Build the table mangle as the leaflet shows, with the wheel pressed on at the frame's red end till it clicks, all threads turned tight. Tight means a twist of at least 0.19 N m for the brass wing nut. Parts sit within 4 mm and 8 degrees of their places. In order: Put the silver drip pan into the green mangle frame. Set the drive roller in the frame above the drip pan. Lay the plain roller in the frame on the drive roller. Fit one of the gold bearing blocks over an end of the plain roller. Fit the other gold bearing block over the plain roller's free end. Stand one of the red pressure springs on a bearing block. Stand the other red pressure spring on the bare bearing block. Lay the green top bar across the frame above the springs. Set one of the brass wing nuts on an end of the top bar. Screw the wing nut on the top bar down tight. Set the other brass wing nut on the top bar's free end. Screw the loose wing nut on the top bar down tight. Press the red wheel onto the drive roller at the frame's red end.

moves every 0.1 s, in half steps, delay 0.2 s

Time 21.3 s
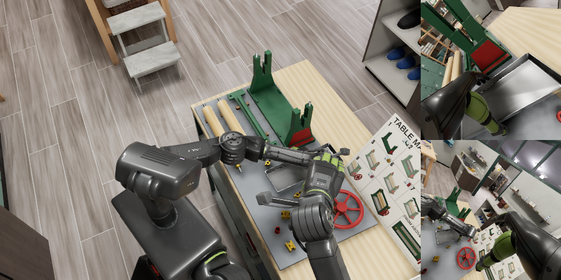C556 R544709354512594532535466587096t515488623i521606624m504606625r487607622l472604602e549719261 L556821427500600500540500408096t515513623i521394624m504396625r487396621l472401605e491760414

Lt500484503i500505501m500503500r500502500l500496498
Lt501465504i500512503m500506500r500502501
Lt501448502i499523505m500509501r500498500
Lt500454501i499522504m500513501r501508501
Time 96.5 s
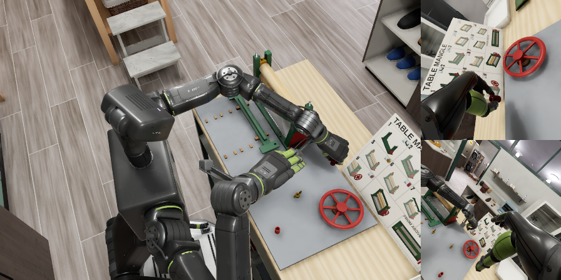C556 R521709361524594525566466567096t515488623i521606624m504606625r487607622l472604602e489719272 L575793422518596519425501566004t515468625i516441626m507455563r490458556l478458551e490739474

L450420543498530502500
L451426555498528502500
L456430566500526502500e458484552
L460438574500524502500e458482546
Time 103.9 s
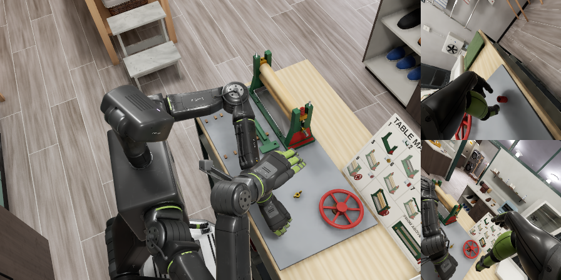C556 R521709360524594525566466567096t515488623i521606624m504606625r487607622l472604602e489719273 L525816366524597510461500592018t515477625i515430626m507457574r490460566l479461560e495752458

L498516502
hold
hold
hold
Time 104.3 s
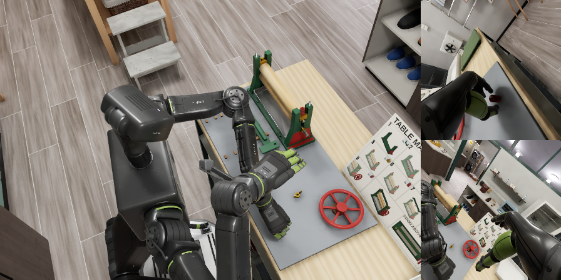C556 R521709360524594525566466567096t515488623i521606624m504606625r487607622l472604602e489719273 L525819366524597510461500592018t515477625i515430626m507457574r490460566l479461560e495755458

Lt500494500i500508500
hold
Lt500494499i500508499
Lt500495500i501508500
Lt500496500i501507500
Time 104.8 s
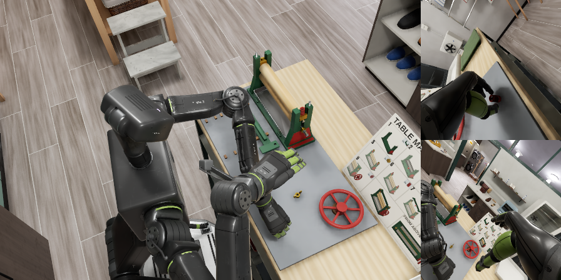C556 R521709360524594525566466567096t515488623i521606624m504606625r487607622l472604602e489719273 L525819366524597510461500592010t515472625i515437626m507457574r490460566l479461560e495755458

Lt500496500i500503499
Lt501497499i501506498
Lt501492497i502509496m500500497r500500498l500500498
Lt501490497i502511496r500500497
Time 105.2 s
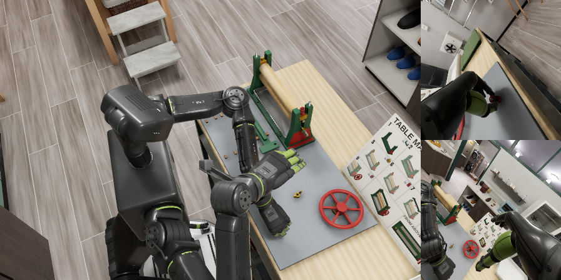C556 R521709360524594525566466567096t515488623i521606624m504606625r487607622l472604602e489719273 L525819366524597510461500592006t515470625i516441626m507457574r490460566l479461560e495755458

Lm500500497l501500497
Lt501489497i501510497m500500497r500500497
Lm500500497r500500497l501499498
Lm500500497l500500498
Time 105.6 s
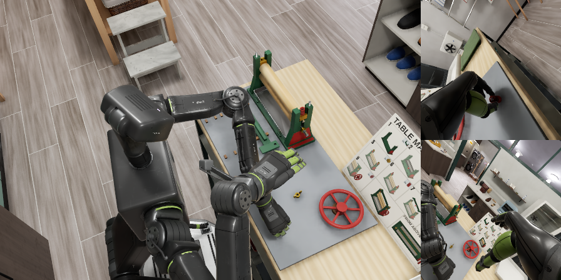C556 R521709360524594525566466567096t515488623i521606624m504606625r487607622l472604602e489719273 L525819366524597510461500592005t515469624i516442625m507457570r490460563l479461557e495755458

Li502511497m500500497r500500497l500500498
hold
L496484502m500500497r500499497l500499498
L497458506
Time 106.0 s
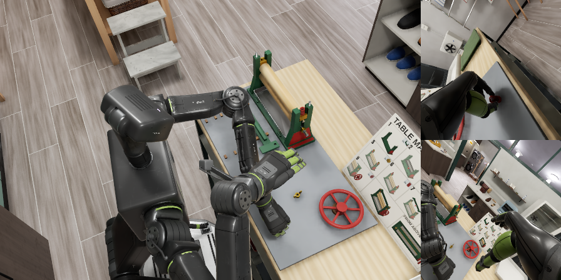C556 R521709360524594525566466567096t515488623i521606624m504606625r487607622l472604602e489719273 L525819366524597510461500592005t515469624i516442626m507456567r490460560l479460554e495755458

L499444532m500500497r500499498l500499498e498452524
L502446570e485452562
L502454596502500500500
L503460606m500499499r499499499l500499499
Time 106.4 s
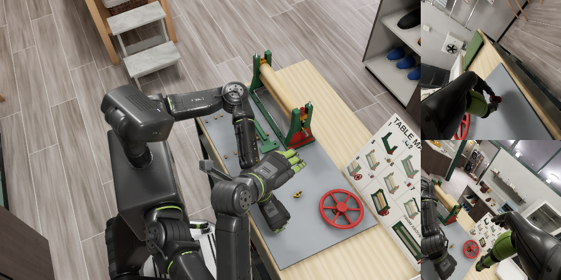C556 R521709360524594525566466567096t515488623i521606624m504606625r487607622l472604602e489719273 L525810374524597510461500592005t515469624i516442626m507456564r490459557l478459552e494747466

L503462604
L503462602
L503462604e443464579
L501464602
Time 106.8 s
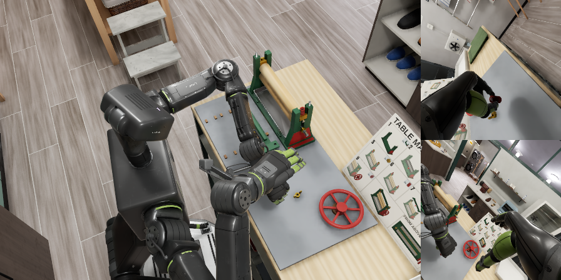C556 R521709361524594525566466567096t515488623i521606624m504606625r487607622l472604602e489719272 L526801397524596510461500592005t515469624i516442626m507455563r490458556l478458551e484740486

L501462604
L503462606
L503462606502500502500
L503462604
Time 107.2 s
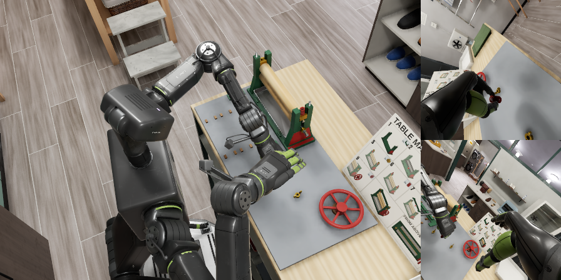C556 R521709360524594525566466567096t515488623i521606624m504606625r487607622l472604602e489719272 L527794417524596510461500592005t515469624i516442626m507455563r490458556l478458551e469735502

L503462604e437494540
L501464602e441496533
L503462604e444502529
L503462604e452502522
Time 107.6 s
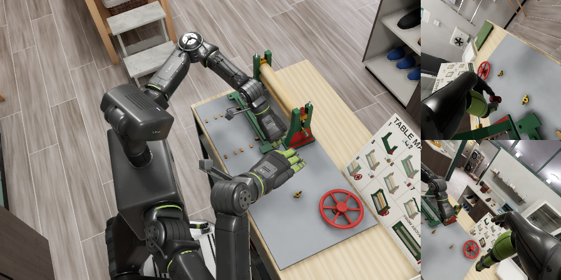C556 R521709361524594525566466567096t515488623i521606624m504606625r487607622l472604602e489719272 L528785443524596511461499592005t515469624i516442626m507455563r490458556l478458551e454734511

L503464604
L503464604
L501462604
L503462602502500502500
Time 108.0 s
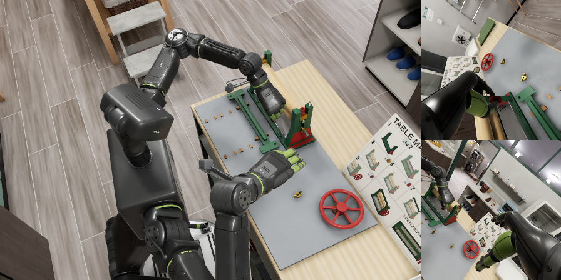C556 R521709361524594525566466567096t515488623i521606624m504606625r487607622l472604602e489719272 L530778463524596511461499592005t515469624i516442626m507455563r490458556l478458551e444735516

L501464602e486494503
L499464602e490488501
L495466601
L491468603
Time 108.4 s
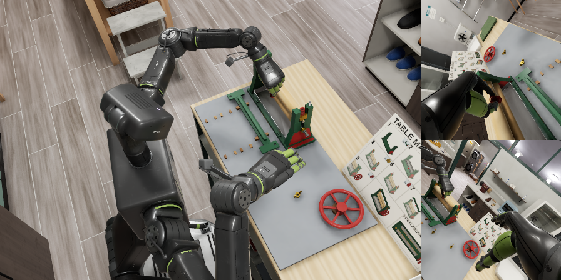C556 R521709361524594524566466567096t515488623i521606624m504606625r487607622l472604602e489719272 L530771487523597512461498592005t515469624i516442626m507455563r490458556l478458551e440734517

L487470604
L481474602
L479476600e510486495
L479476600
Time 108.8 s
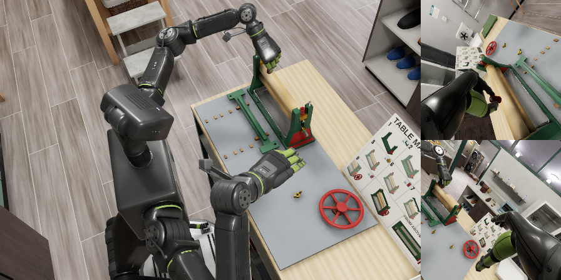C556 R521709361524594524566466567096t515488623i521606624m504606625r487607622l472604602e489719272 L528764510523597512461499592005t515469624i516442626m507455563r490458556l478458551e440734517

L483488580
L489514539
L497520510
L498510500
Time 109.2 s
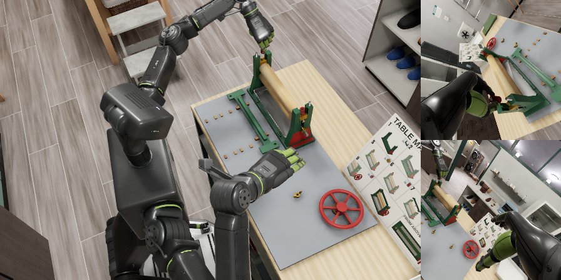C556 R521709361524594524566466567096t515488623i521606624m504606625r487607622l472604602e489719272 L525761529523597511461499592005t515469624i516442626m507455563r490458556l478458551e443732516

hold
hold
hold
hold
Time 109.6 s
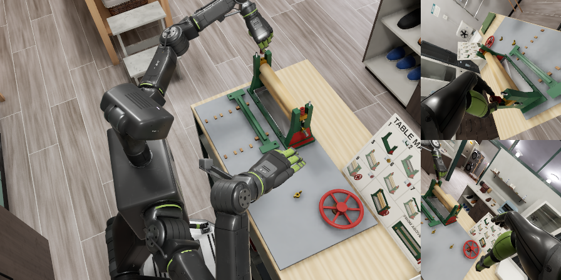C556 R520709361524594524566466567096t515488623i521606624m504606625r487607622l472604602e489719272 L524764530523597512461498592005t515469624i516442626m507455563r490458556l478458551e443733516

Lt502490497r500499500
hold
L499496494
hold
hold
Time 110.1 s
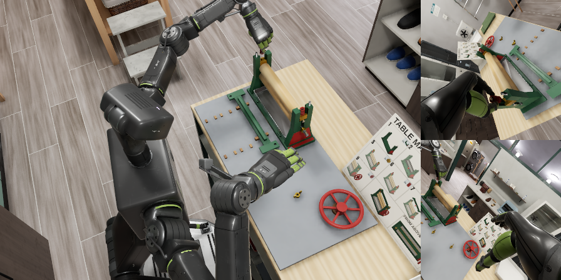C556 R521709361524594524566466567096t515488623i521606624m504606625r487607622l472604602e489719272 L525764530523597512461498592005t516469624i516442626m507455563r490457556l478458551e443733516

L498498498
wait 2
L498502500496500498500
L498506500494500497500
L500510500
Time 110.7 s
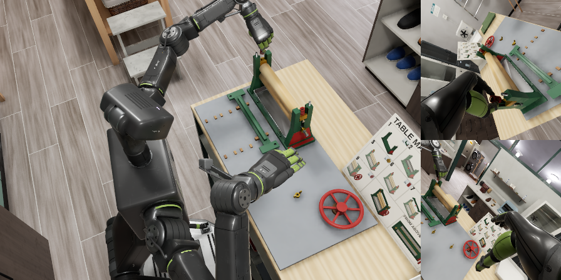C556 R521709361524594524566466567096t515488623i521606624m504606625r487607622l472604602e489719272 L525764530523597512461498592005t516469624i516442626m507455563r490457556l478458551e443733516

L498514500
L498518498
L498522496
L498520496
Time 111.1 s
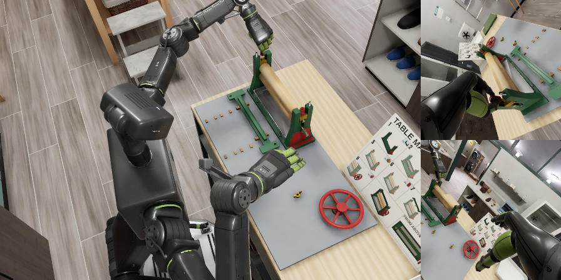C556 R521709361524594524566466567096t515488623i521606624m504606625r487607622l472604602e489719272 L525768530524597510461501592005t516469624i516442626m507455563r490457556l478458551e442735516

L498514498
L498510498
L498508498
hold
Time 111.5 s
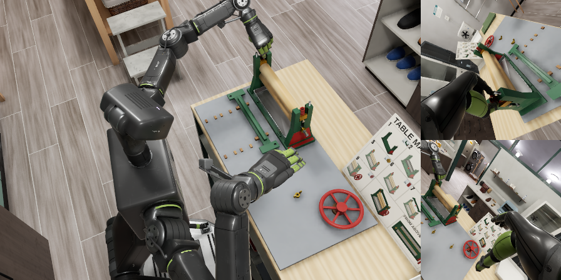C556 R521709361524594524566466567096t515488623i521606624m504606625r487607622l472604602e489719272 L525772530524597510461501592005t516469624i516442626m507455563r490457556l478458551e442737517

hold
hold
Lt500495499i500506498
Lt501500500i500501500
